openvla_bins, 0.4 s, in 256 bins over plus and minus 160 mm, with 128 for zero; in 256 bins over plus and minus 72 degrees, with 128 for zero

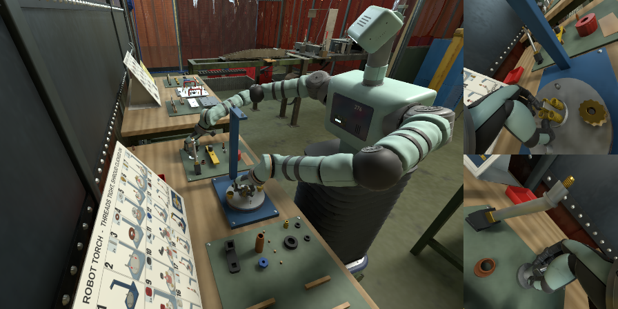R -200 -10 1092, -2 84 54, -94 17 -30, 15, tips 13 23 104, 20 51 106, 5 50 105. L 44 153 820, 2 82 57, 91 23 -36, 12, tips 15 -22 90, 14 -57 92, 5 -36 62. Base. Camera 624, 1 -84 -55

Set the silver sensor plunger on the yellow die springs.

131 119 121 128 128 128 0 128 130 127 128 127 127 128 127 128 128 124 126 128 128 128 38 128 128 128 128 128 128 128 128 128 128 128 128
